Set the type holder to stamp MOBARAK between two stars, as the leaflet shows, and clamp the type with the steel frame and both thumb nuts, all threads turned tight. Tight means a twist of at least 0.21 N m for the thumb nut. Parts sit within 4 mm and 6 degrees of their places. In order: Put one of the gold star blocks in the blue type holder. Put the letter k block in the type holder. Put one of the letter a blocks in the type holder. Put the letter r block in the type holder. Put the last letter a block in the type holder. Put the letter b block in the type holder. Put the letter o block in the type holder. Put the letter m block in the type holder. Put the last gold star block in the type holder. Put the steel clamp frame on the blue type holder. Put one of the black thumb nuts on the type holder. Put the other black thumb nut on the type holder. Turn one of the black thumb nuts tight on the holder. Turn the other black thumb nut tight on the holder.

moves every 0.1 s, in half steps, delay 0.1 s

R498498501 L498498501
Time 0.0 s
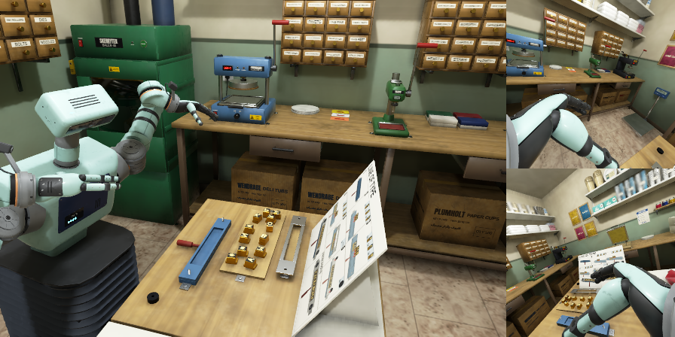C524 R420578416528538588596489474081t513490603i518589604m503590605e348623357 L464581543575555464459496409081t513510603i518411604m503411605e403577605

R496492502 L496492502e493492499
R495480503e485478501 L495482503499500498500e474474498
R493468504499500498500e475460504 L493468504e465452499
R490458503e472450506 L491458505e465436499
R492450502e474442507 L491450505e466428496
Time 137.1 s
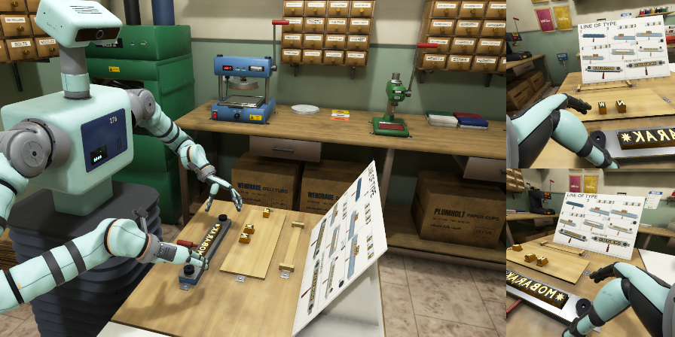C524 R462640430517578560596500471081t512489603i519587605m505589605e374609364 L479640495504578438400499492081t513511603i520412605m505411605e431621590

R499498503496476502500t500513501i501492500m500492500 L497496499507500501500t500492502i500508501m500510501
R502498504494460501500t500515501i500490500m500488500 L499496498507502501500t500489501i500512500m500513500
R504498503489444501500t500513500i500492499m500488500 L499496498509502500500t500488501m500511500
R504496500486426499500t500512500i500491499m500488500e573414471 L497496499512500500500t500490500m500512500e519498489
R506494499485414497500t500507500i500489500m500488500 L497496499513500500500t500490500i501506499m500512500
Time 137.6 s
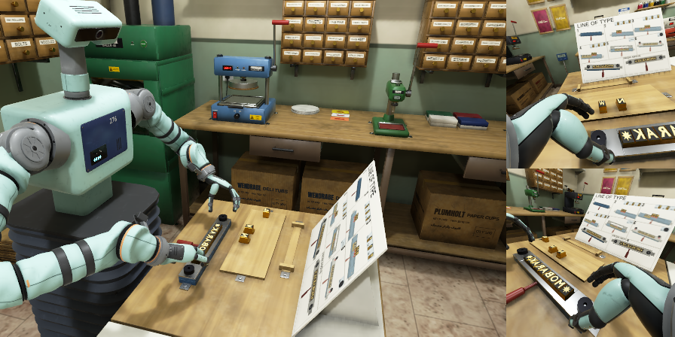C524 R461640431495583556600501508057t513506605i520575605m505576605e382597358 L479640495503583444400499492061t513498605i519425606m505424605e434621588

R508492502485408494500t500503500i500494500m500493500e577476508 L497496499516502500500t500490500i501511500m500507500
R506492506486402492500t500507500i500499500m500499500e577508524 L497496499519502501500t500491500i500506501m500505500
R502492508487400489500t500501500i500498500m500498500 L496496497522502502500t500498500i500505500
R500492509490400485500i500498500 L498494496522502502500t500497500i500503500
R499496510491402484500t500504499i500495499m500495499 L498496496523502501500t500499499m500502499
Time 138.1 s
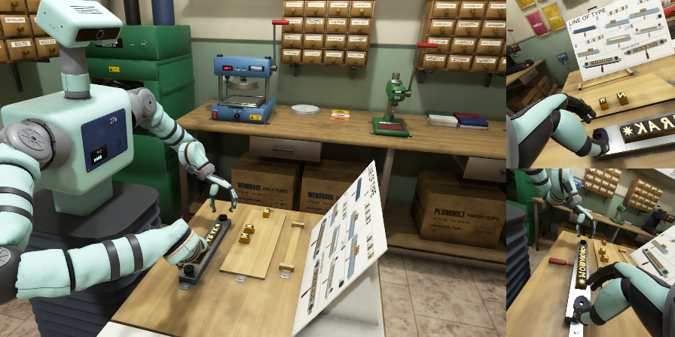C524 R462640430465590524557500582041t513514605i520567605m505567605e403591360 L479640495502591459400499494041t513488605i520434606m505435605e440622582

R499496510493402483500t500499500i500499500m500499500 L496496497523502501500t500493499i500504500m500504499
R498496508498402483500t500505500i500498500m500498500 L495496496523502501500t500499500i500501500m500501500
R497494506500400484500t500499500 L495498496526502502500m500499501
R494496506502400483500t500504500i500498500m500498500 L498498496525502500500t500502500i500499500
R494496506507402483500t500498500i500500501m501500500 L498498496522502499500i500499500m500499500
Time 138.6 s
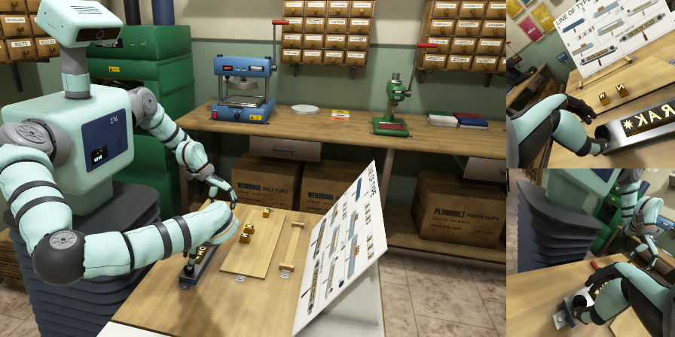C524 R462640431474596492468499595036t513516604i520564605m505564605e422591372 L478640494500598481400499495036t513485605i520437605m505437605e445625571

R495496503510402485500i500501500 L496504497519502501500e511508469
R496496502511400487500t500498500m500501500 L496508497514502501500
R496498502513402491500 L497508499512500500500
R496498502514404492500 L497508499511500499500
R498498501513412495500e530466525 L496508497509502500500
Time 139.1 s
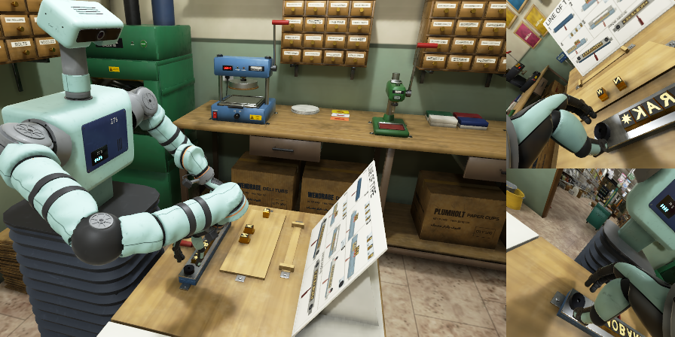C524 R462640431496600491405500532037t513515604i520564605m505564605e433589382 L478642494500600496400500497037t513486604i520436605m505436605e446628563

R497498499512422498500e529458520 L497508499507500501500
R497508499510440501500e519476517 L497508499
R497520499505458502500e513496516 L497510499
R498524501503476501500e507504512 L498508501
R498526501e502512508 L498506501
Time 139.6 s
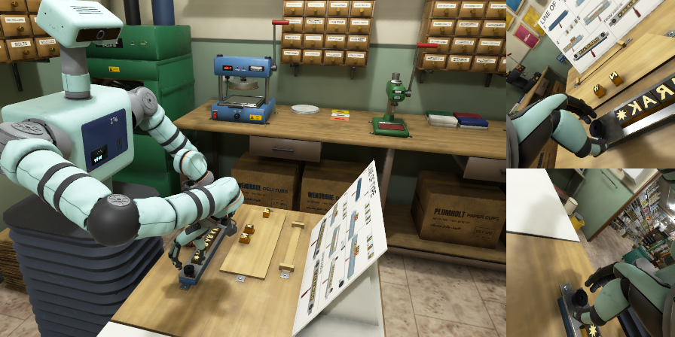C524 R462643431500600500403500475037t513515604i520565605m505564605e439583387 L478645494500600500400500497037t513486604i520436605m505436605e446628562

R497514499 L497502499
hold
R497498499501500497500
R498498501 L498496501
R498496501500500500500
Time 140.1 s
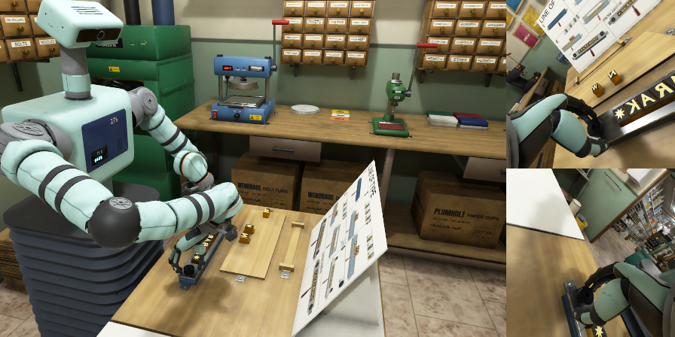C524 R462646431500600500404500473037t513515604i520565605m505564605e439585388 L478646494500600500400500497037t513486604i520436605m505436605e446628563

hold
hold
Rt500503500i500498500m500497500 Lt500497500i500503500m500503500
Rt500505500i500495500m500495500 Lt500495500i500506500m500505500
Rm500495500 Lt500495500m500505500
Rt500504500i500495500m500495500 Lt500496500i500506500m500505500
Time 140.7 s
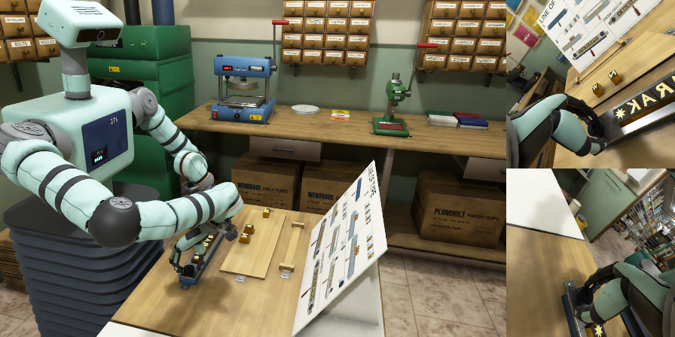C524 R462646431500600500404500473031t513518604i520561605m505561605e439585388 L478646494500600500400500497030t513483604i520440606m505439605e446628563

Rt500504500i500495500m500495500 Lt500496500i500501500m500505500
Rt500504500i500501500m500501500 Lt500496500m501500500
Rt500504500i500501500m500501500 Lt500496500
Rt500504500 Lt500496500m500499499
Rt500504500 Lt500496500
Rt500500499i500499500m500499500 Lt500501500i499502500m500501500
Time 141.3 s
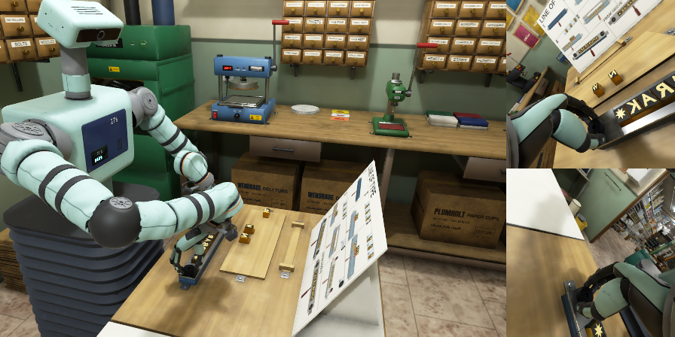C524 R463646431500600500404500473024t513524605i520561606m505560606e439585388 L478646494500600500400500497023t513476605i520440606m505440605e446628563

Rt500504499i499496500m500496499 Lt500496499i499505499m500504499
Rt501509498i499494499m500494498 Lt501491497i499507498m500506498
R498498501500508500500t501511497i499493499m500493498 L498498501500508500500t501488496i499508498m500507498
R499498498500548500500m500494498 L496498502500550500500t501489497
R500496496500592500500t501511497i499493498m500493498 L496496502500594500500m500505499
R500496496500612500500 L497496504500612500500
R497496495500616500500 L497496504500618500500
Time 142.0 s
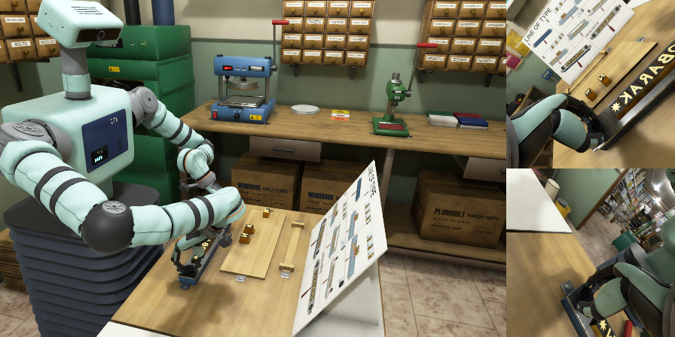C524 R463646431500600500400500508021t513525604i520559606m505559605e436586384 L478646494500600501405500532021t513475604i520442605m505442605e454616575

R497496495502618499500 L499496503498620501500
R495498496502618499500 L499498503499618503500
R495498496500616500500 L502496504499616503500
R495496496500616500500 L504496503499614503500
R494496497501618497500 L503496501498614501500
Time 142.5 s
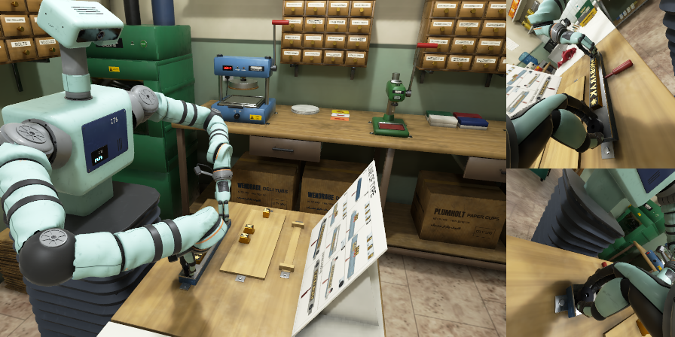C524 R462646430499600499462501593021t512525604i520559605m506559605e417589367 L478646495501600502487498599020t512474604i520441605m505441605e462591588

R495498498501618497500 L502496499499616503500e539508438
R495498498502614499500e440496473 L502496499499616503500
R494498501502610499500 L502496499499614503500
R493498504502612499500 L501496497501614502500
R493498504501616497500 L500496496502616499500
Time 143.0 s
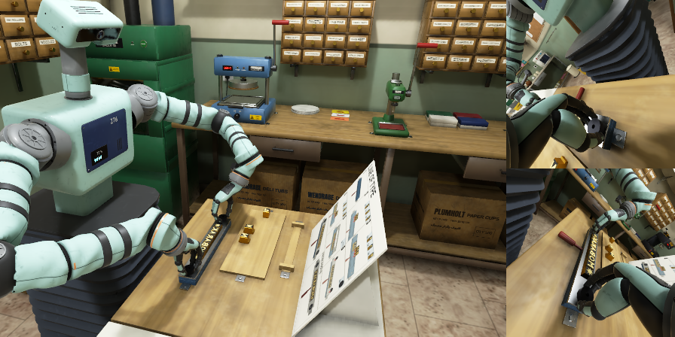C524 R461646430499600499564502577021t513526604i520559605m506559605e400588358 L479646494500600500582500558021t512474604i520441606m505441605e472590571

R496498505499618498500 L498496496502616499500
R497498504499618498500 L499496498502616499500
R497496504499616498500 L499496498502614499500
R498496505499610498500e526614606 L496496497502608499500
R500496504496574497500 L497496499502572499500
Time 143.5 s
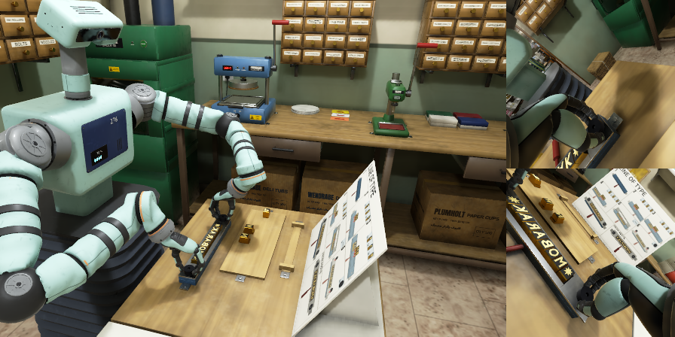C524 R461646431499600501597502477021t514526604i520559605m506559605e402611371 L479646493500600499589500454020t513474604i520441606m505441605e480587548

L500496500501528497500
R498496501497506499500 L499496498501506497500
R498496501
L500496500
Rt501509497i499495499m499494498 Lt500493498i499507498
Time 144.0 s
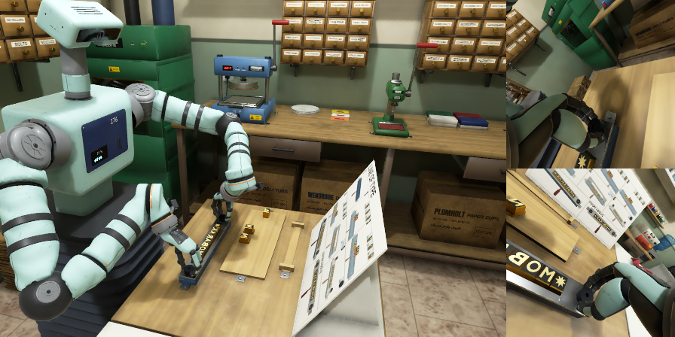C524 R461646431500600500585500447021t513525604i520559605m506559605e403622382 L479646493500600500569500427020t513474604i520441606m505441605e480585542

R498496501500498500500t500504499i500498500m500498499 Lt500497499i500503499m500502499
R498496501500496500500t500499500i500501500m500501500 L498496501500494500500t500501500i500499500m500499500
R497496499499492498500t500499500i500501500 L498496501500488500500t500501500i500499500m500499500
R497496499499482498500t500498500i500502500m500502500 L500496500501482497500t500502500i500498500m500498500
R496498500500450500500t500498500i500502500m500502500 L499498503501450497500t500502500i500498500m500498500
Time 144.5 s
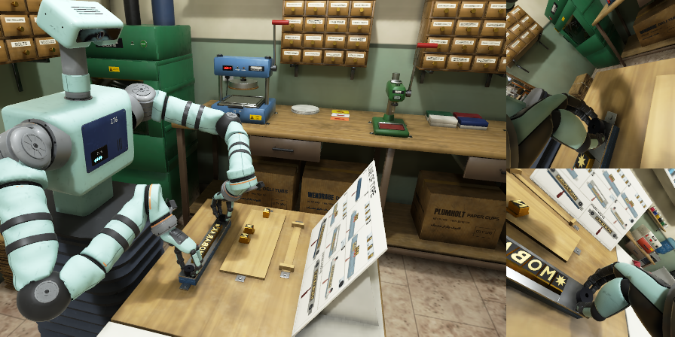C524 R461646431500600500587500452024t513523604i520560605m505560605e403621381 L479646493500600500573500431024t513476604i520439606m505440606e480585543

R497498499501412502500t500495500i500504500m500505500 L499498503500410500500t500505500i500496500m500496500
R499498498501390502500t500493500i500504500 L500498504498390501500t500507500
R498496496500384500500i500502500m500502500 L498498505497386499500t500507500i500499500m500499500
R498494496502384499500t500496500 L497498506497386499500
R499496498503386501500i500499500 L498498508498386501500
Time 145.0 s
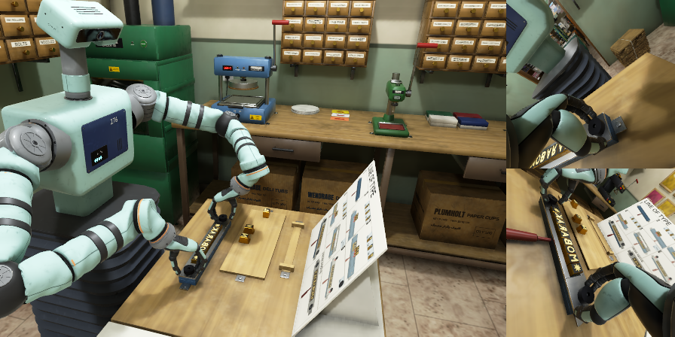C524 R461647430499600498593502538035t513517604i520564605m505564605e398600362 L479646494501600501599499513035t513483604i520436606m505436606e478588557

R503494496504390500500 L498498505498388501500
R505494497504392500500 L497498504498390501500
R505496497503390501500 L496498505497388499500
R504496500501388502500 L496496505499386498500
R502494504503386501500 L492496502497386499500e462498552
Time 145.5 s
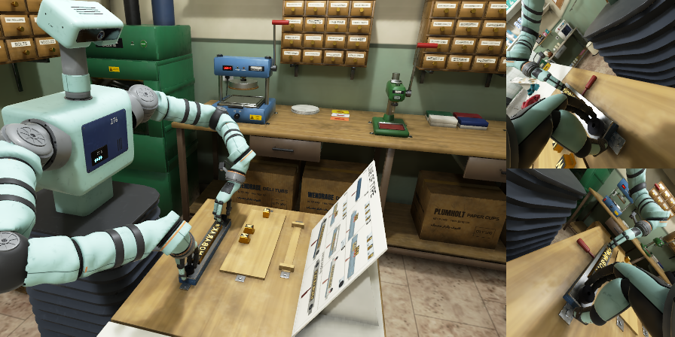C524 R462647429500600499514501599036t513515604i520563605m505564605e406584360 L479646495501600502537498593036t513485604i520436606m505436606e468589580

R500494504503384501500 L491498500497388499500e463522536
R500496504501384502500 L490498499497388499500e465550515
R502498504498384501500 L494496497496386497500
R502496504498386501500 L496496497498384496500
R500496504498386501500 L496496497498384496500
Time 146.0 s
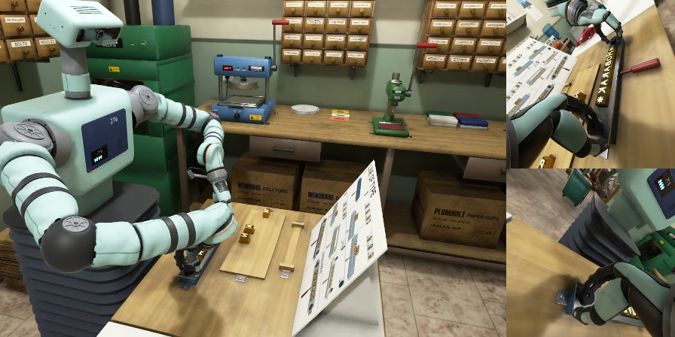C524 R462646430501600501419500558036t513515604i520563605m505564605e426586373 L478647495499600501436498577036t513485604i520436606m505437606e459597587

R500498504497386499500 L495494496500384496500
R498496505497386499500 L494494494501386497500
R497496504498418501500 L497494495502420495500
R498496501498464501500 L497496495503466496500
L496496497
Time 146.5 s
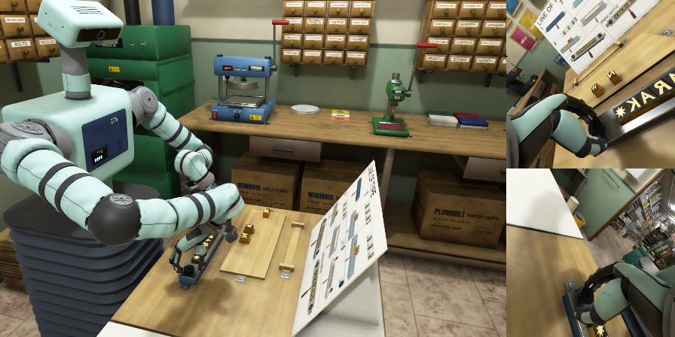C524 R463646431500600501404500473036t513515604i520563605m505564605e439583388 L478646494500600499400500498036t513485604i520436606m505437606e452622567

hold
R498498501t500501500i500499500m500499500 Lt500499501i500502500m500502500
Rt500505500i500495500m500495500 Lt500495501i500506500m500506500
Ri500495500m500495500 Lt500495500
Rt500505500i500495500m500495500 Lt500494500i500506500m500506500
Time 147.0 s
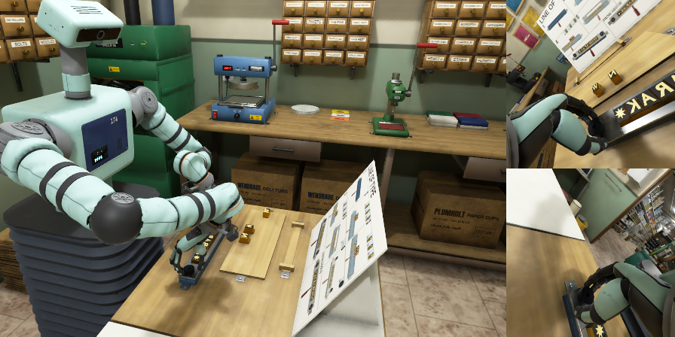C524 R463646431500600500404500472031t513518604i520561605m505561605e440583388 L478646494500600500400500497030t513482605i520440606m505440606e451624565

Rt500504500i500499500m500499500 Lt500494500i500501500m500501500
Rt500504500 Lt500495500
Rt500504500 Lt500495499m500500499
Rt500504500 Lt500498499i499503499m500502499
Rt500504500 Lt500495499i499505499m500505499
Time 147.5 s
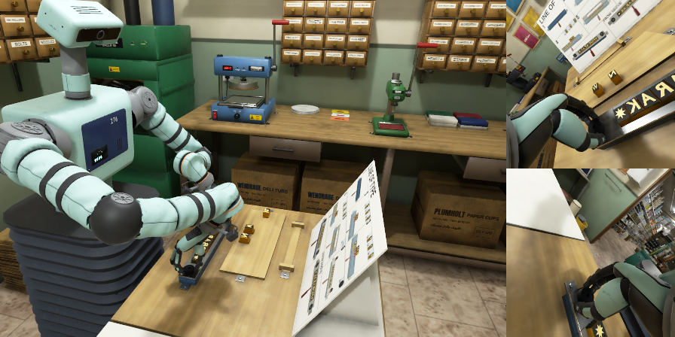C524 R463646431500600500404500472024t513524605i520560606m505561606e440583388 L478646494500600500400500497023t513476605i520440606m505441606e451624565

Rt500504500 Lt501491498i499508499m500507498
Rt500503499i499497499m500497499 Lt501488496i499509498m500508497
Rt500507498i499494499m500494498 Li499508498
R497498499500502500500t501511496i499492498m500492497
R496498500500534500500m500493498 L496498502500532500500t501488497m500506498
R496496500499580498500m500493498 L496498502502578499500
R496496497499606498500i499494499 L497498504500606500500
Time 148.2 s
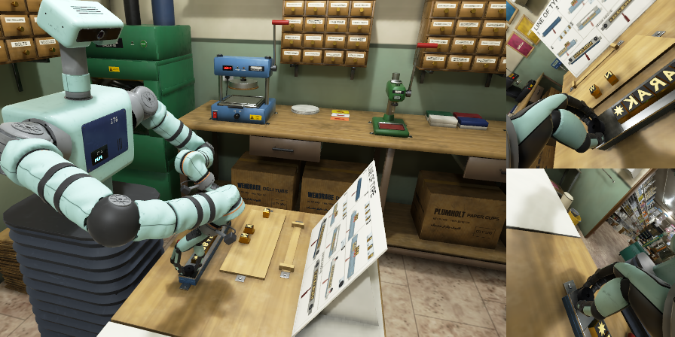C524 R463646431500600500400500491020t513526604i520558605m506559605e439583387 L478646494500600501401500514020t513475604i520442606m506442605e453621568

R496496497500614500500 L497498504500616500500
R496496497502616499500t500511497 L497498504500618500500
R496498497502614499500 L497498504499618503500
R495498498502614499500 L500498504499616503500
R495496498502612499500 L502498504499612503500
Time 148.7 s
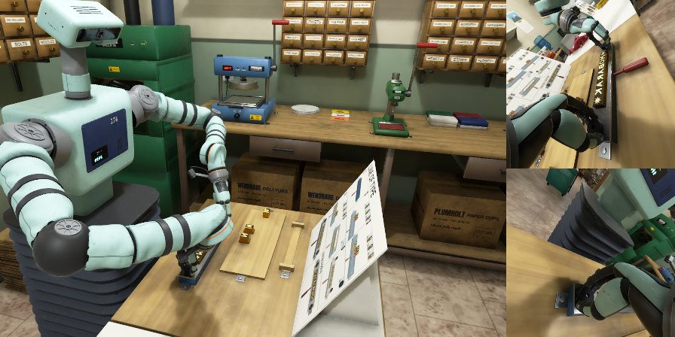C524 R462646430500600499446501584020t513526604i520558605m506559605e424586371 L478646495501600502467498594020t511474604i520442605m505441605e461593588

R495498498501612497500 L504498503499612503500
R495498498501614497500 L504498503499614503500
R496498500502612499500 L503496501499614503500
R494498501502606499500e449512482 L502498499501610502500t503490497m499508498
R492498502500606500500e451552497 L502498499501610502500
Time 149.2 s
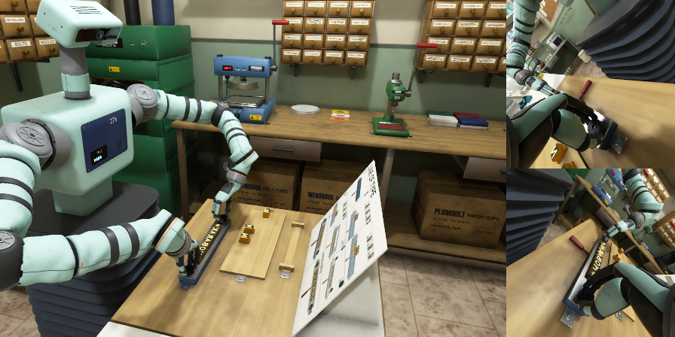C524 R461646430499600499547501588020t513526604i520558605m506560605e405583359 L479646495501600500566499575020t512474604i520442606m505441605e470585578

R495498503499612498500e465576515 L499496498502612499500
R496498502498616496500 L499496498502614499500
R497498504498618496500 L499498498504614498500
R497498504499616498500 L499498498504614498500
R499498503497614499500 L499498498504614498500
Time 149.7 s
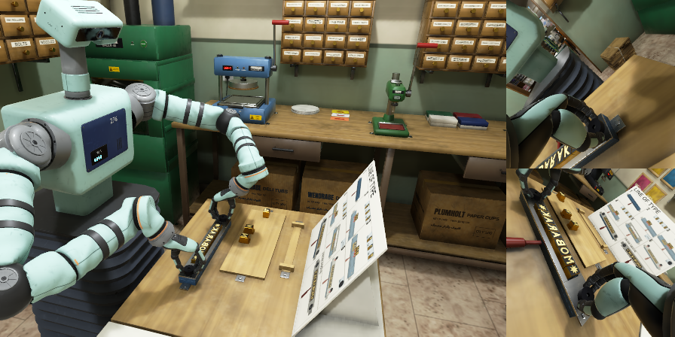C524 R461647431499600501600501500020t513527604i521559605m506560605e399602364 L479646494501600500597499477020t513475604i520442606m504443605e479585554

R499498503495598498500 L499496498502596499500
R499496503495554498500 L500496500502554499500
R498496501
R497496499497502499500
Lt500489497m501506498
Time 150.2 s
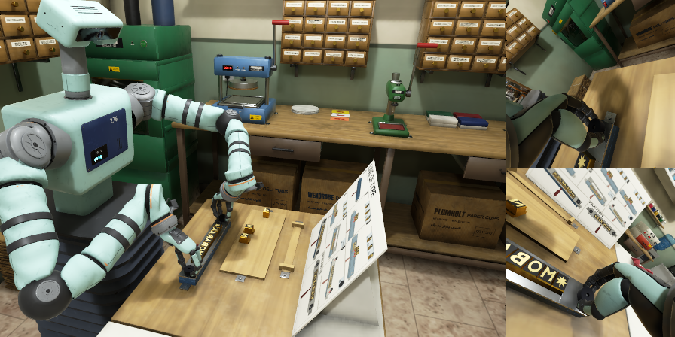C524 R461646432500600501585500447020t514526604i521558605m506560605e403621382 L479646493500600500569500428020t513475604i520442606m504443605e481583542

hold
Rt500507498i499495499m499495499 Lt500493498i500506499m500504499
R497496499498496501500t500502500i500499500m500499500 Lt501498500i500501500m500501500
R497496499498494501500t500499500i500501500m500501500 L500498500499492498500t501501500i500499500m499500500
R497498499498488501500t500499500i500502500m500502500 L500498500499486498500t501502500i499499500m500499500
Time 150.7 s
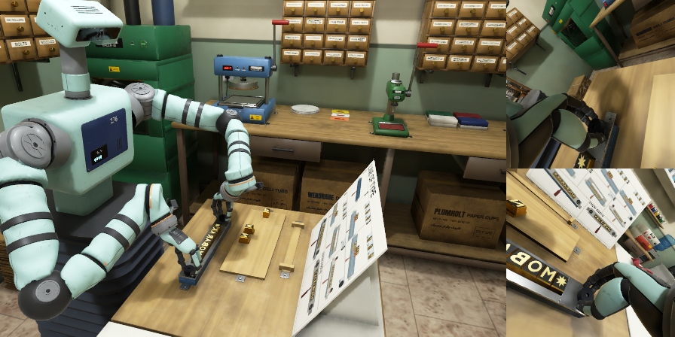C524 R461646431500600501585500448022t514525605i521559606m506560606e403621382 L479646493501600500570500428022t513475604i520441606m505441606e481582542

R497498499498470501500t500498500i500502500m500502500 L499498503501470497500t501502500i500498500m500499500
R497498499498434501500t500498500i500502500m500503500 L499498503500432500500t500503500i500498500m500498500
R498498496500400500500t499491500i500505500m500505500 L499498503498400501500t500507500i500495500m500494499
R498496496500386500500i499505500m500504500 L498498505499388498500t500507500i500497499m500495499
R496496497500384500500 L499496507499386498500m501498499
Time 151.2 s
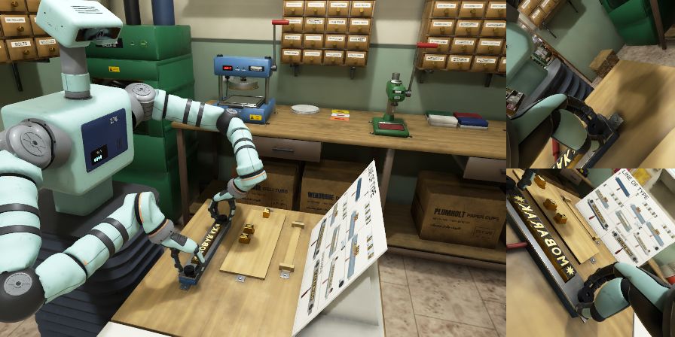C524 R461647431499600499600501503032t513520605i521563606m506565605e400608368 L479646493501600501598499479031t513481604i520436606m504437606e480584549

R497496499501384502500 L499496507497384499500t500503500
R501498497503384501500m500499500 L498498505496384500500
R504496495503388501500i500499500 L497498506496388500500i500501500
R507496496502392499500m500498500 L496498505497390499500
R506496499503390501500i500498500 L496498502497388499500
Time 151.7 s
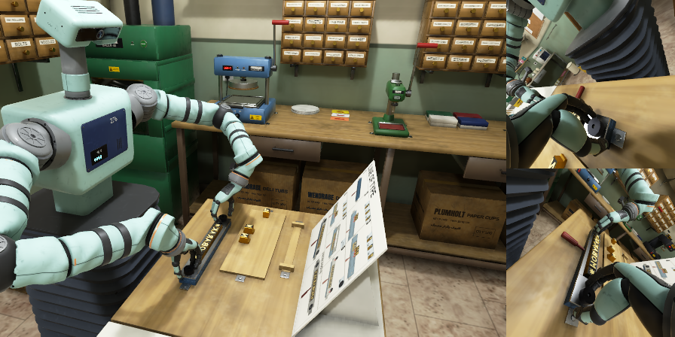C524 R461647430500600498546502589038t513515605i520566606m506565605e402584358 L479647495502600502566498575036t513485604i520436605m505436605e473586574

R503496501503386501500i500498500 L495496503497386499500
R501496502501386502500 L492496502496388500500e465504549
R502496504501388502500 L489496501495390498500e464538531
R503496505500388500500 L492496498496390497500e467564511
R500496504498386501500 L495496496496386497500
